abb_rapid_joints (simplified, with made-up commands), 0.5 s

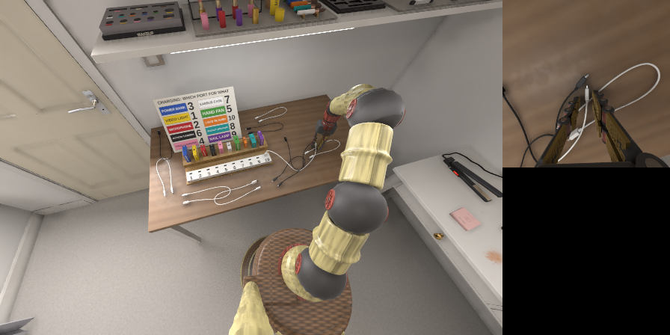R joints 17 36 21 75 0 48 169, 680 -200 24, -1 0 -100, -11 -99 0, 26. Torso joints 133. Base. Camera 47 189 828, 51 0 -86, 1 -100 0
MoveAbsJ [17.1,35.9,21.2,74.8,-0.1,48.2,169.3], v10, fine, tool0;
g_MoveTo 26.0;
Set_torso [132.6];
Set_base [0.0,0.0,0.0];

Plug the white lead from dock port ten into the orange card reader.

g_MoveTo 0.0;
